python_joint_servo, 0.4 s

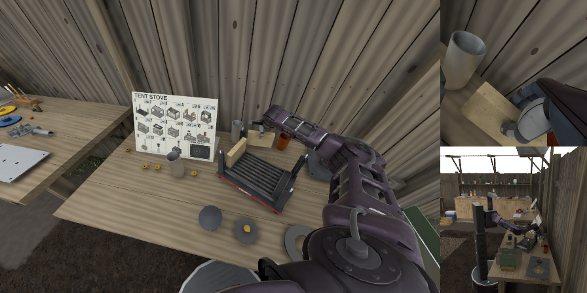R joints 55 63 -56 85 44 -67 56, 558 -422 827, 0 0 -100, 84 -54 0, 17, tips 12 23 104, 20 53 106, 6 53 105, -8 34 49, -18 35 44. Torso joints 584. Base. Head -22 46. Camera 127 -34 1307, 64 -26 -72, -37 -93 0
arm.servo_j([0.952, 1.101, -0.984, 1.475, 0.774, -1.167, 0.980])
arm.gripper.move(0.017)
arm.move_thumb(0.012, 0.023, 0.104)
arm.move_index(0.020, 0.053, 0.106)
arm.move_middle(0.006, 0.053, 0.105)
arm.move_ring(-0.008, 0.034, 0.049)
arm.move_little(-0.018, 0.035, 0.044)
torso.move(0.584)
base.move(0.000, 0.000, 0.000)
head.move(-0.381, 0.801)

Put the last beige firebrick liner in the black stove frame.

arm.servo_j([1.123, 1.199, -0.887, 1.541, 1.020, -1.254, 0.575])
arm.gripper.move(0.002)
arm.move_thumb(0.014, 0.042, 0.098)
arm.move_index(0.018, 0.041, 0.102)
arm.move_middle(0.005, 0.044, 0.101)
arm.move_ring(-0.008, 0.035, 0.047)
